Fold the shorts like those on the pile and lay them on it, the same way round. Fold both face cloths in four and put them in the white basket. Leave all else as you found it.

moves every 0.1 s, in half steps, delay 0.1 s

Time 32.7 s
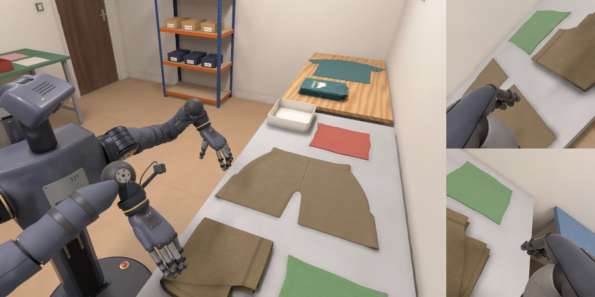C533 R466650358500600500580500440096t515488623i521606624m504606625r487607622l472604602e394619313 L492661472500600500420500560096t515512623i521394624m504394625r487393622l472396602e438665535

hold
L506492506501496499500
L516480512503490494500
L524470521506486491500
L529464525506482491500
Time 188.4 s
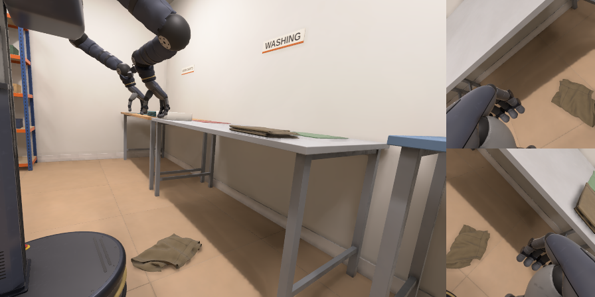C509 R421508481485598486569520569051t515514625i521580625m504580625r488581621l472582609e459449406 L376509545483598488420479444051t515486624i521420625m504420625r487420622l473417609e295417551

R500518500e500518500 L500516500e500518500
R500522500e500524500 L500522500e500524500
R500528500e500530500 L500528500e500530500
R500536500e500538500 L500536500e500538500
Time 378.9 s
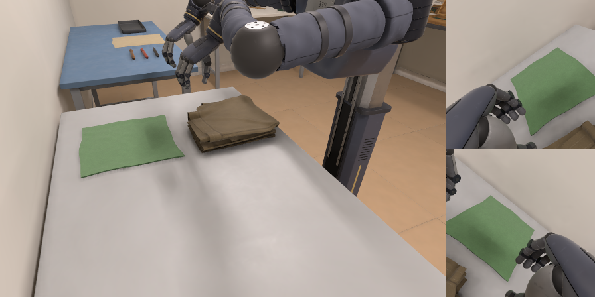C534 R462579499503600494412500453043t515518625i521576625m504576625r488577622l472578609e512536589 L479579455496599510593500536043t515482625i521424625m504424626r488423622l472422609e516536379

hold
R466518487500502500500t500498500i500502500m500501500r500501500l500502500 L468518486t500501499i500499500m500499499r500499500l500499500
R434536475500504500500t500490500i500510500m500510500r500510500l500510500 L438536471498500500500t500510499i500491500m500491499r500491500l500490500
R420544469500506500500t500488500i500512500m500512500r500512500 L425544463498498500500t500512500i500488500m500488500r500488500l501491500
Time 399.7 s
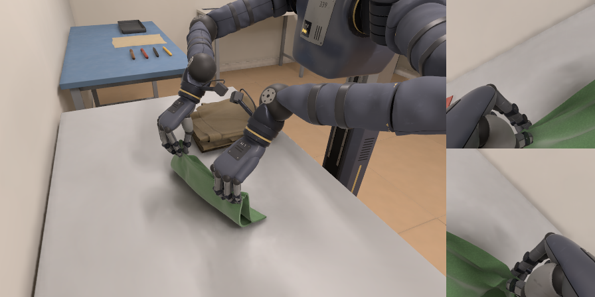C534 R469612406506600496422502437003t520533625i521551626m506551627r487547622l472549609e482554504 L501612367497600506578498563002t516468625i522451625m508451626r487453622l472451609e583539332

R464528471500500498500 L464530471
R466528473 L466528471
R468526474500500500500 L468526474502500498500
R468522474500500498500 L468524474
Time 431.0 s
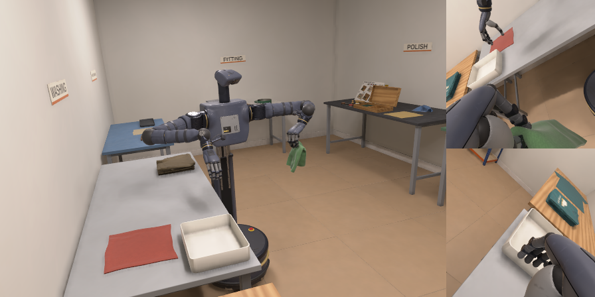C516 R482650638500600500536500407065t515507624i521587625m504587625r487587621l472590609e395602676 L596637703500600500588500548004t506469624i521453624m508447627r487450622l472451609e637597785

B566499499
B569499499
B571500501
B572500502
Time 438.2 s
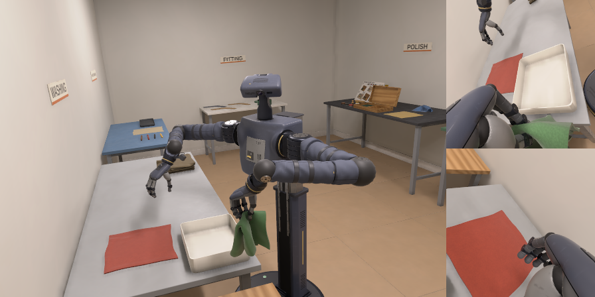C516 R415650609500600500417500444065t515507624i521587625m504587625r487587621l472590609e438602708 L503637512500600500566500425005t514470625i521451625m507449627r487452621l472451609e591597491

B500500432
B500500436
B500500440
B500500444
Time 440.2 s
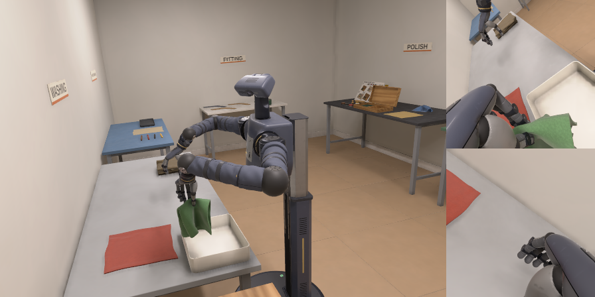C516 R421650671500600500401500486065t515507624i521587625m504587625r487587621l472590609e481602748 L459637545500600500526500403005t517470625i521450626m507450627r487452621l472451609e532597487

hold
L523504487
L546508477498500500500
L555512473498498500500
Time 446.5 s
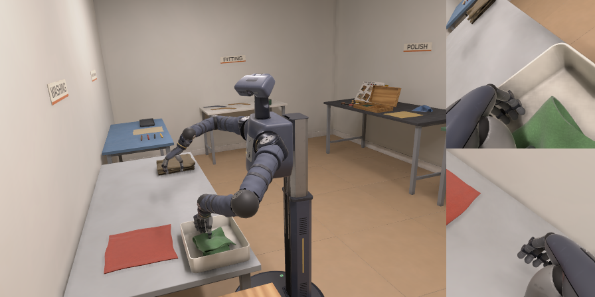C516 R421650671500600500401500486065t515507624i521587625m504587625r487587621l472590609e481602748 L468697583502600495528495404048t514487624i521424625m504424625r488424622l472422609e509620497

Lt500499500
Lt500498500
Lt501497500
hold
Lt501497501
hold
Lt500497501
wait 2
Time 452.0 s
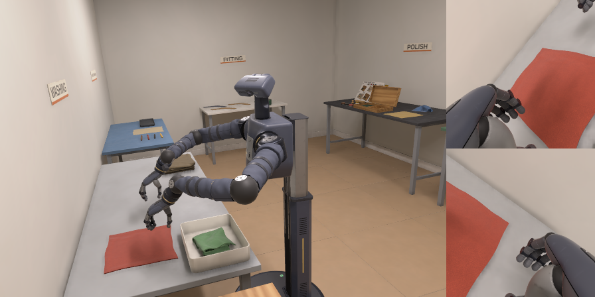C516 R396668623502600496402501478049t515515624i521579625m504579625r487580621l472582609e451615705 L420667551501600505599500489049t515485624i521421625m504421625r488421621l472419609e506607496

R478532448496496500500 L450536502502470502500
R478532450 L450536502502470502500
R478530448498498502500e492510445 L450536500500470500500
R476530448498498502500 L450536500500470500500
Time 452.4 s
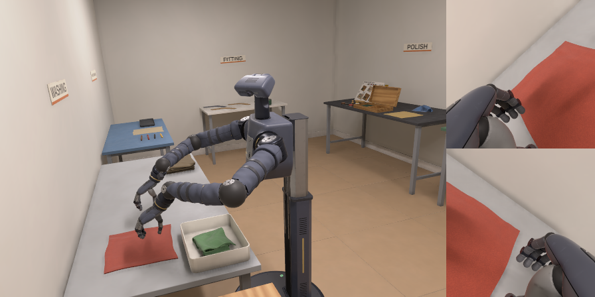C516 R391676612502600494403500476049t515515624i521579625m504579625r487580621l472582609e449619694 L409675551500600506599500512049t515485624i521421625m504421625r488421621l472419609e497613502

R476532450498498500500 L452536502502470502500
R482544462498498500500 L462546500500482502500
R483552472 L472554499e479520525
R483556478 L478556499500500500500
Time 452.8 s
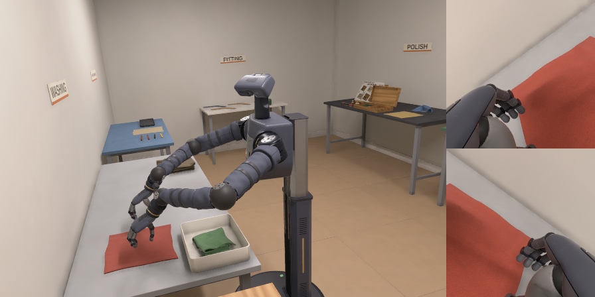C516 R386685603502600493403500475049t515515624i521579625m504579625r487580621l472582609e449623682 L400685551499600506597500525049t515485624i521421625m504421625r488421621l472419609e490618509

R486552480 L480550498
R490532487 L488532499
L496512500
hold
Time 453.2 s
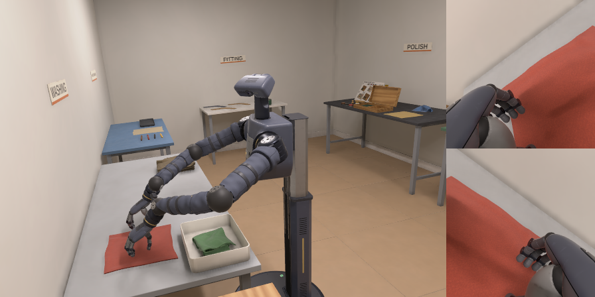C516 R384692600502600493403500475049t515515624i521579625m504579625r487580621l472582609e451627676 L397692551499600507597500525049t515485624i521421625m504421625r488421621l472419609e488621513

hold
hold
hold
R498508502 L498508502
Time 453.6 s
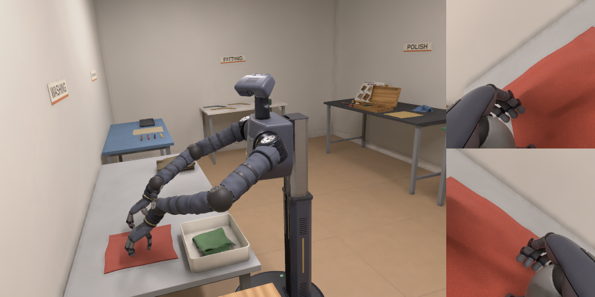C516 R384692600502600493403500475049t515515624i521579625m504579625r487580621l472582609e451627676 L397692551498600507597500525049t515485624i521421625m504421625r488421621l472419609e488621513

R498516504 L498516504
R498522504 L496520504
R496522504 L496520502
R498520502 L496520504
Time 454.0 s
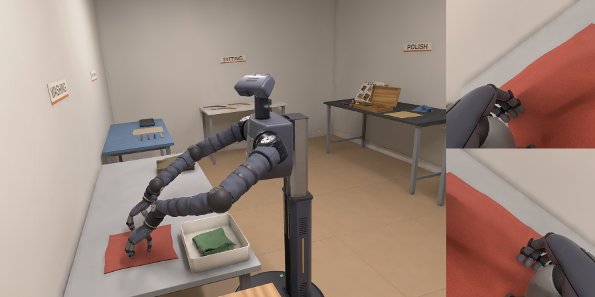C516 R383696601502600493403500475049t515515624i521579625m504579625r487580621l472582609e451629675 L396696552498600507597500525049t515485624i521421625m504421625r488421621l472419609e487624514

R498518502 L496518504
R498514502 L498514502
R500512500 L500512502
R502510500 L502510500
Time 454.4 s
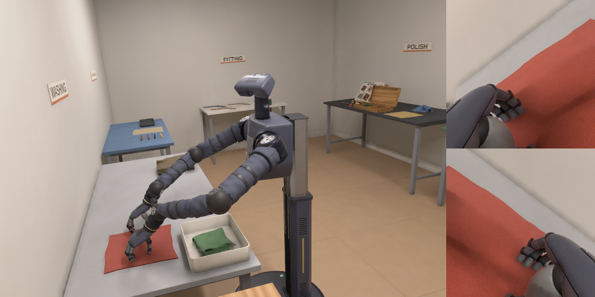C516 R383699601502600493403500475049t515515624i521579625m504579625r487580621l472582609e452630674 L396700552498600507597500525049t515485624i521421625m504421625r488421621l472419609e486625516

R500508500e500498496 L500508500
R500508502e498496496 L500508500
R500508500 L500508502
hold
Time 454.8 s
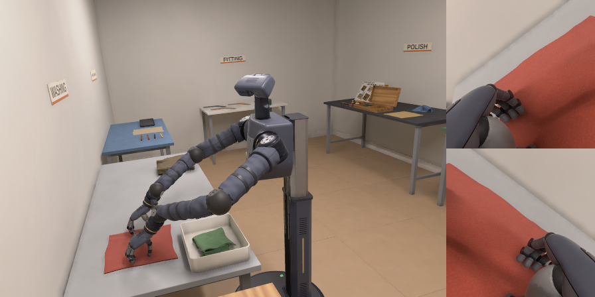C516 R383701601501600493403499475049t515514624i521579625m504578625r487580621l472582609e452630674 L396701552498600507597500525049t515485624i521422625m504421625r488421621l472419609e486626516

Rm500501501 L500504500
hold
Ri500500501 Lt500501501
Rt500504501i500496501m500497501r500496500l500495500 Lt500496500i500504500m500504500r500504500l500504500
Rt500505500i500495500m500495500r500495500l500494500 Lt500495500i500505500r500505500l500505500
Rt500505500i500494500r500495500l500494500 Lt500495500m500504500r500505500l500505500
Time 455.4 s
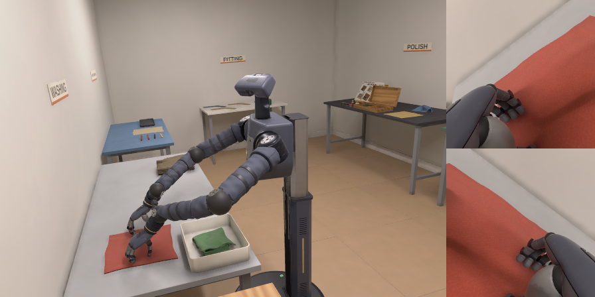C516 R383701601501600493403499475046t515516624i521577626m504577625r487578621l472579609e452630674 L396701552498600507597500525046t515484624i521423625m504423625r488423622l472421609e486626516

Rt500505500i500494500m500495500r500495500l500494500 Lt500496500i500504500m500504500r500505500l500505500
Ri500494500m500495500r500495500l500494500 Lt500496500i500504500m500504500r500505500l500505500
Rt500504500i500494499r500495500l501494500 Lt500496500i500504500m500504500r500505500l500505500
Rt500505500i500493500m500495500r500495500l501495500 Lt500496500i500504500m500504501r500505500l500505500
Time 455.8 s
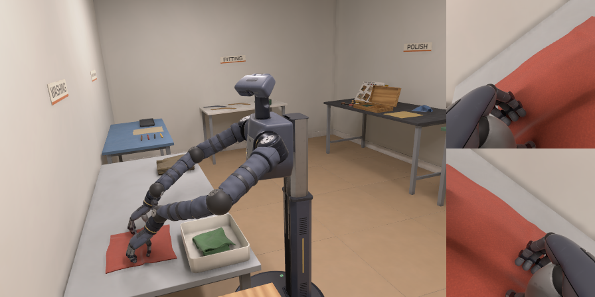C516 R383701601501600493403499475035t515520625i521570626m504571625r487571621l472571609e452630674 L396701552498600507597500525036t515479624i521428625m504428625r488429622l472428609e486626516

R500506502t500505500m500496500r500495500l500495500 Lt500496500i500504500m500504501r500505500l500505500
Rt500505500i500495500m500496500r500495500l500495500 Lt500495500i500504500m500504500r500505500l500505500
Rt500505500i500493500m500496501r500495500l500495500 Lt500495500i500504500m500505500r500505500l500505500
Rt500506500m500496501r500495500l500495500 Lt500495500i500504500m500505500r500505500l500506500
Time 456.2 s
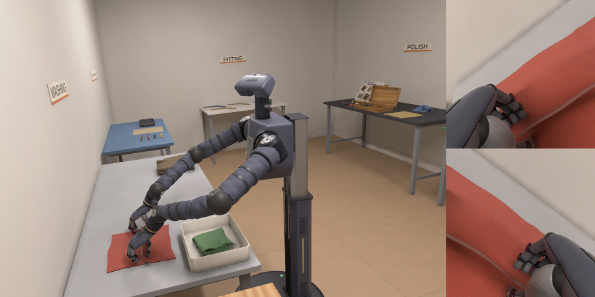C516 R383701601501600493403499475025t515525625i521564626m504566625r487565621l472565609e452630674 L396701552498600507597500525027t515475624i521433625m504432625r488435622l472434609e486626516

Rt500506500i500494500m500496501r500495500l500495500 Lt500495500i500505500m500504500r500505500l501506500
Rt500506500i500493500m500495500r500495500l500495500 Lt500495500i500505500m500505500r500505500l501506500
Rt500506500i500493500m500495500r500495500l500495500 Lt500495500i500505500m500504500r500505500l500506500
Rt500507499i500492499m500494500r500495500l500495500 Lt500494500i500505500m500504500r500505500l500505500
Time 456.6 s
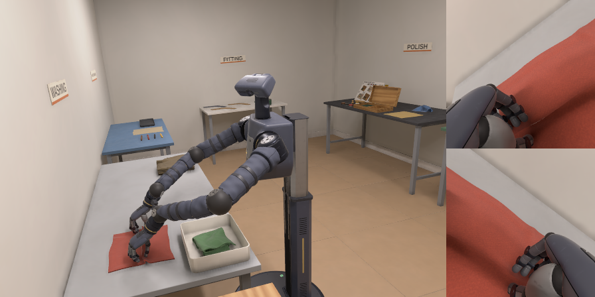C516 R383701601501600493403499475014t515530625i521557627m504560626r487559622l472558609e452630674 L396701552498600507597500525017t515470625i521438625m504438625r488442622l473442609e486626516

Rt500508499i500491498m500495500r500495500l500495500 Lt500494500i500505500m500505500r500505500l500505500
Rt500504499i500491498m500494500r500495500l500495500 Lt500493499i500506500r500505500l500506500
Ri500496499m500494500r500495500l500495500 Lt500492499i500506500m500505500r500505500l500505500
Rm500494499r500495500 Lt500496499i500508499m500505500r500505500
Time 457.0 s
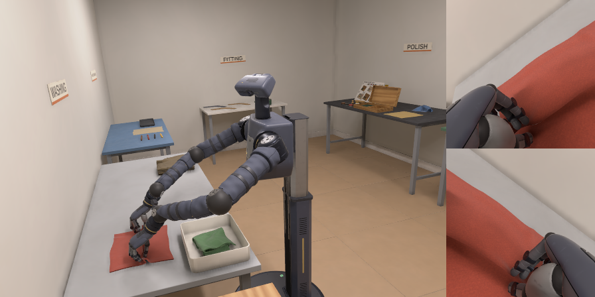C516 R383700601501600493403499475008t515530626i522551626m504555626r487552622l472552609e452630674 L396701553498600507597500525010t515467625i521443626m504442626r488448622l472449610e486626516

Rr500495500 Li500509498m500506500r500505500
Rt501518495i499491497m500496498l501499500 Li500509498m500506499
Rt502529490i498485494m500494496 Lm500507499
Rt504537484i497481491m500491495 Lt500490497m500503498
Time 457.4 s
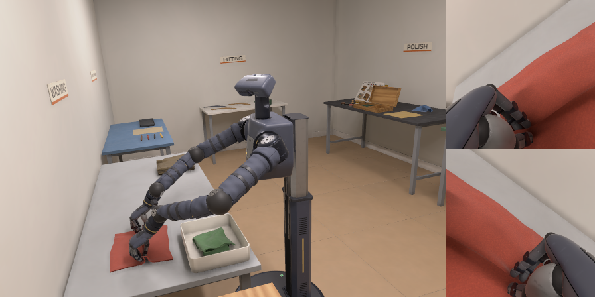C516 R383700601501600493403499475006t515531625i522550626m504553626r487547622l472549609e452630674 L396701553498600507597500525005t516468625i522449626m504446626r488453622l472451609e486626516

Lt501477493i498510496m500506497
Rt503536484m501491496 Lt503466486i498515493m501508495
Rt503536484i497482491 Lt503464484i498517492m501510495
Rm501491496
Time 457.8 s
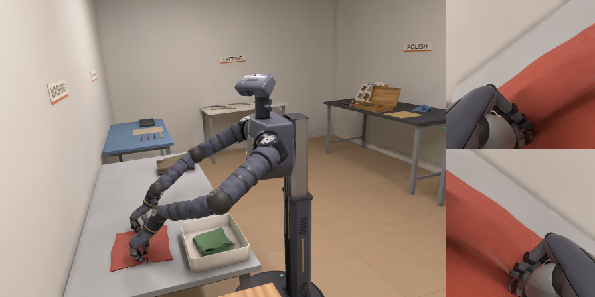C516 R383700601501600493403499475003t516532625i522549625m504552625r487547622l473549609e452630674 L396701553498600507597500525000t515464625i519449626m504449625r488454622l472451609e486626516

Rt503536484
Li498519491
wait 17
R498506502 L500502498
R498504502 L500498498
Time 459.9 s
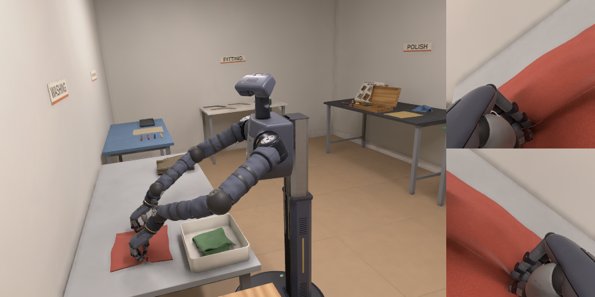C516 R383700601501600493403499475003t515532625i521549625m503552625r487547622l473549609e452630674 L396701553498600507597500525000t517464625i522449626m504450625r488454622l472451609e486626516

R498500504 L500494498
R500496504 L498492498
R500494502 L498492500
R498490500 L500490500
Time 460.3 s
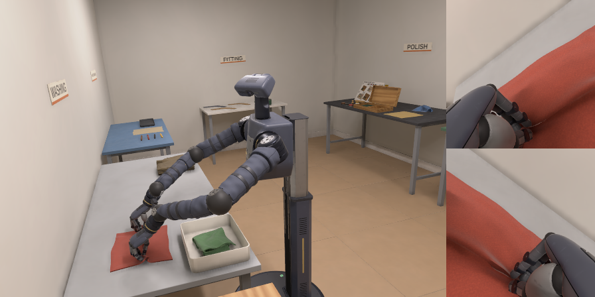C516 R383700601502600493403500475002t515533625i521549625m503551625r487547622l473549609e452629674 L396700552498600507597500525000t517463625i523449626m504450625r488454622l472451609e487625516

R498482500 L502482500
R500474500 L500476500e499482492
R502472500 L500472500
R502472502 L500472500
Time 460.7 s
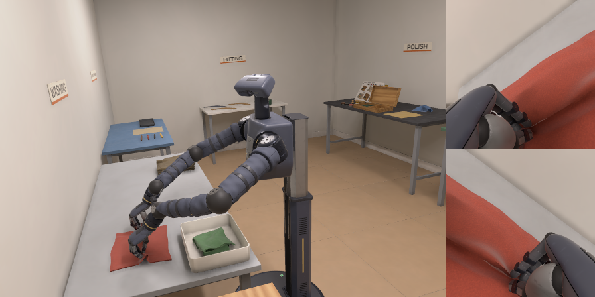C516 R383695601501600493403500475002t515533625i521549625m503551625r487547622l473549609e451627676 L396696552498600507597500525000t517463625i523449626m504450625r488454622l472451609e486623514

R500472502 L500472500
R498472500 L500472500
R500472498 L500472500
R502476500 L502474500
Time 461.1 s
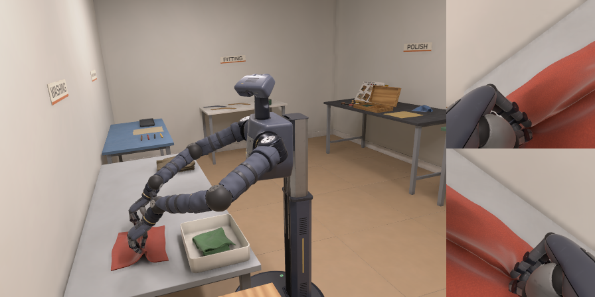C516 R383689601501600493403500475002t515533625i521549625m503551625r487547622l473549609e450625678 L396689552498600507597500525000t517463625i523449626m504450625r488454622l472451609e487620513

R502484500 L502484500
L500494500
hold
hold
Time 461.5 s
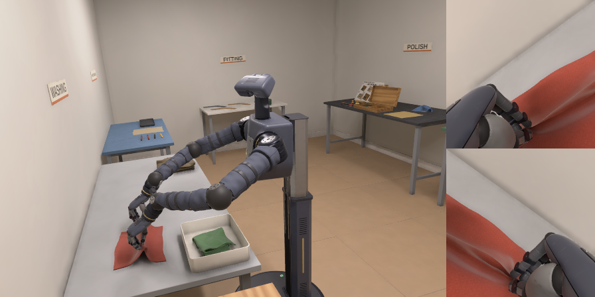C516 R383687601501600493403500475002t515533625i521549625m503551625r487547622l473549609e449624678 L396687552498600507597500525000t517463625i523449626m504450625r488454622l472451609e487619512

hold
hold
R500474502 L500476502
R500450502e491470511 L500450502
R500440502 L500440502
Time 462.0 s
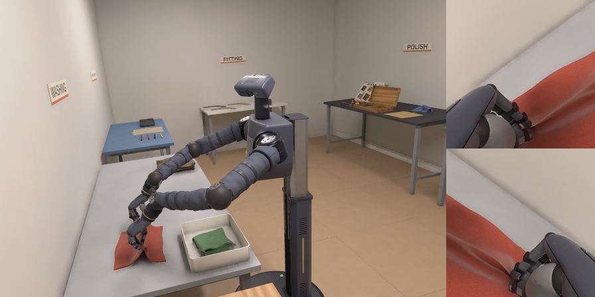C516 R383683601501600493403500475002t515533625i521549625m503551625r487547622l473549609e449621680 L396683553498600507597500525000t517463625i523449626m504450625r488454622l472451609e487617511

R502446504 L502444504
R500448504 L500448504
R498450504 L498450504e499472494
R501454506 L501454506
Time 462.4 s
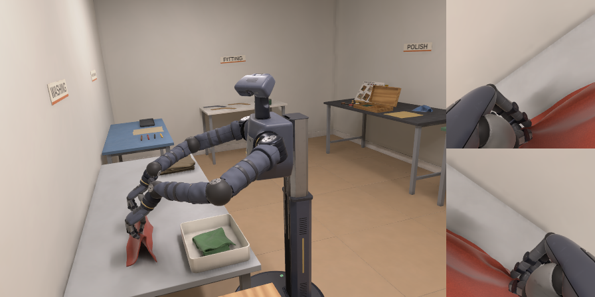C516 R383671602501600493403499475002t515533625i521549625m503551625r487547622l473549609e447616682 L396671553498600507597500525000t517463625i523449626m504450625r488454622l472451609e487612510

R501456506 L501456506
R501462508 L501462508
R501466510 L499464510
R500468516 L502470516
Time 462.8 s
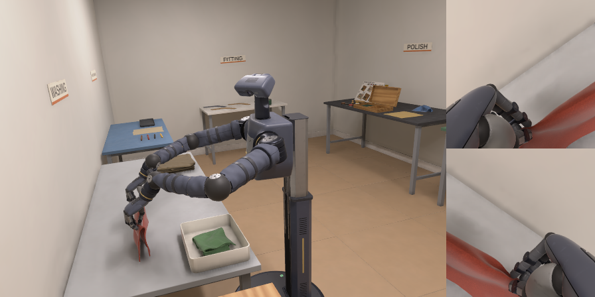C516 R383662604501600493403500475002t515533625i521549625m503551625r487547622l473549609e447612684 L396662555498600507597500525000t517463625i523449626m504450625r488454622l472451609e486608510

R503470524 L505470524
R506472538e500480538 L508470537
R510472551 L510470551
R511472561 L513472561
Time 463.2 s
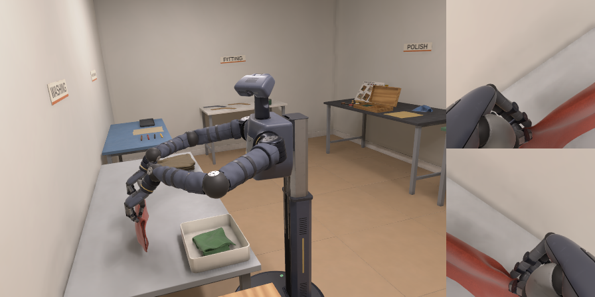C516 R384656610501600493403499475002t515533625i521549625m503551625r487547622l473549609e447608693 L397656561498600507597500525000t517463625i523449626m504450625r488454622l472451609e484606512

R514476565500498498500 L516476567500498500500e478486523
R516480567 L518480568
R518482566 L520484566
R521488564 L521488564
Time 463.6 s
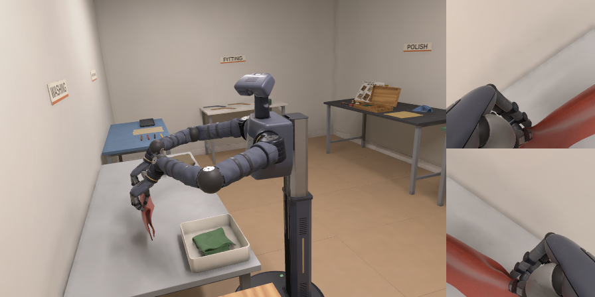C516 R387651624502600493403500474002t515533625i521549625m503551625r487547622l473549609e450607707 L401651575498600507597500526000t517463625i523449626m504450625r488454622l472451609e479604518

R523492560 L523492560
R525498556500498500500 L527496557500498500500
R526500553 L530500553e483496524
R532502553e528494553 L534502554e483494524
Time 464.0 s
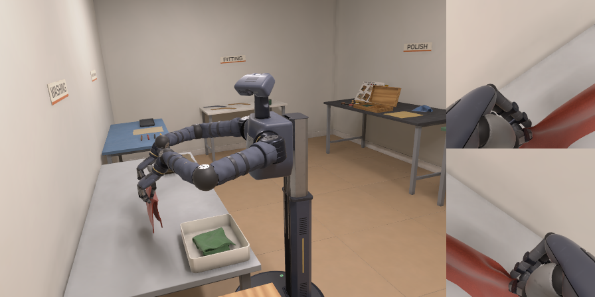C516 R392650637501600493404499474002t515533625i521549625m503551625r487547622l473549609e456607719 L406650588498600507596500527000t517463625i523449626m504450625r488454622l472451609e475604523

R536502554502498498500 L538502554
R538502554 L542502554500498498500
R540504552 L544504553
R542506548 L544506549
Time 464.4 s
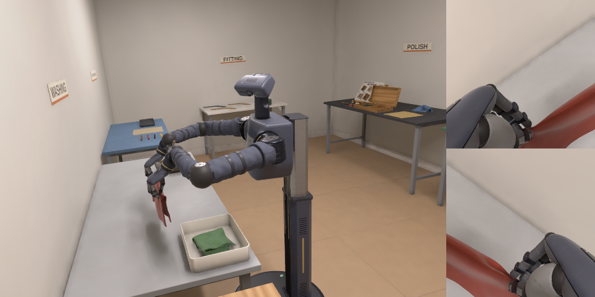C516 R400650649502600493404500473002t515533625i521549625m503551625r487547622l473549609e463606731 L414650600498600507596500528000t517463625i523449626m504450625r488454622l472451609e471604529

R543506545500498500500 L543508545
R543506539 L543508539
R542508533 L542508533
R541512527 L541512527e492504519
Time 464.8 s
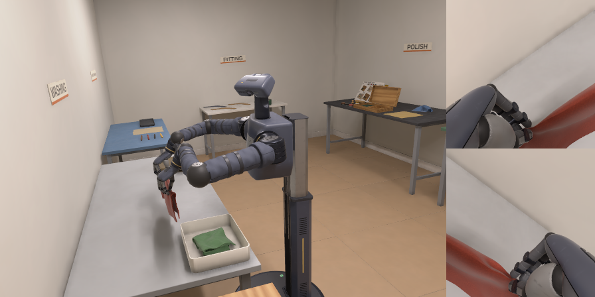C516 R409652658501600493404500472002t515533625i521549625m503551625r487547622l473549609e472606740 L424652609498600507596500528000t517463625i523449626m504450625r488454622l472451609e469606535

R541518523 L543518525e492506521
R541528523 L543526523e494514519
R541534521 L541534521e496522517
R532538516 L532538516e498524516
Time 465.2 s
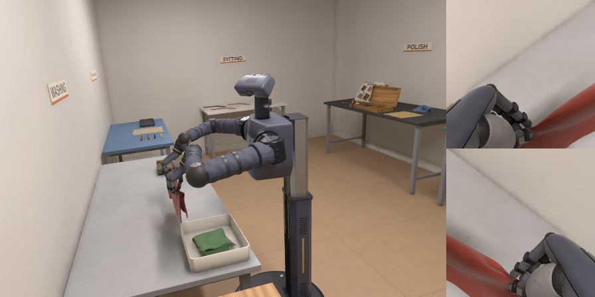C516 R418656663502600493404500472002t515533625i521549625m503551625r487547622l473549609e479607746 L433657615498600507596500528000t517463625i523449626m504450625r488454622l472451609e467609538

R523536509 L521536510e499520512
R511522505 L510522503
L504508500
hold
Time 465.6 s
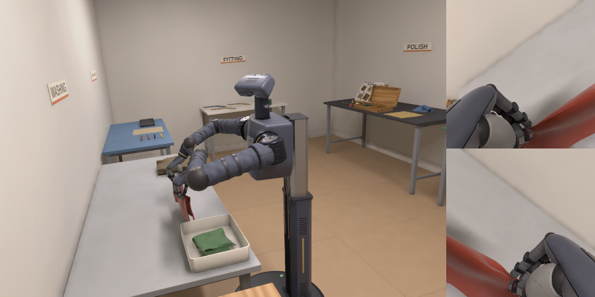C516 R422662665502600493404500472002t515533625i521549625m503551625r487547622l473549609e482609748 L437663617498600507596500528000t517463625i523449626m504450625r488454622l472451609e467612540

hold
hold
hold
hold
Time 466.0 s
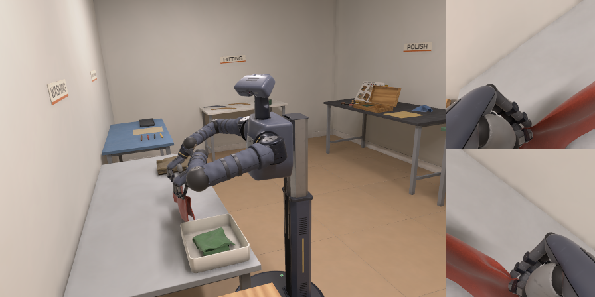C516 R422662665502600493404500472002t515533625i521549625m503551625r487547622l473549609e482609748 L437663617498600507596500528000t517463625i523449626m504450625r488454622l472451609e467612540

L500500500
hold
hold
hold
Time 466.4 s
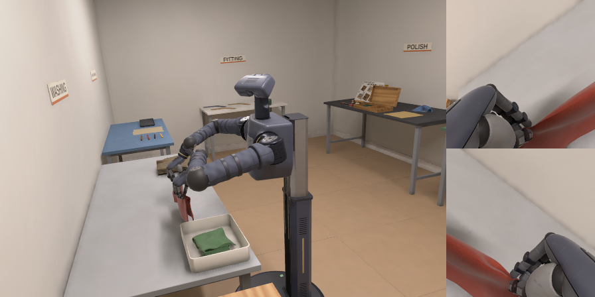C516 R422662665502600493404500472002t515533625i521549625m503551625r487547622l473549609e482609748 L437663617498600507596500528000t517463625i523449626m504450625r488454622l472451609e467612540

hold
hold
hold
hold
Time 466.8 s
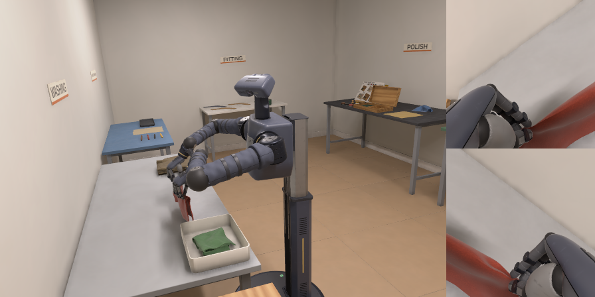C516 R422662665502600493404500472002t515533625i521549625m503551625r487547622l473549609e482609748 L437663617498600507596500528000t517463625i523449626m504450625r488454622l472451609e467612540

hold
hold
hold
hold
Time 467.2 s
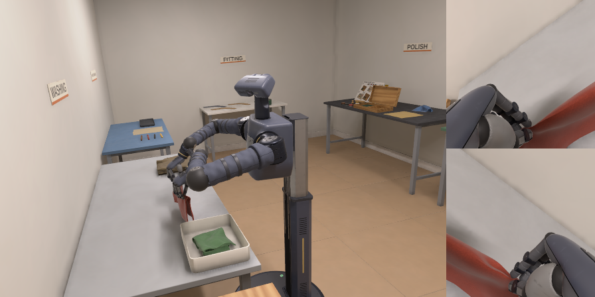C516 R422662665502600493404500472002t515533625i521549625m503551625r487547622l473549609e482609748 L437663617498600507596500528000t517463625i523449626m504450625r488454622l472451609e467612540

hold
hold
hold
hold
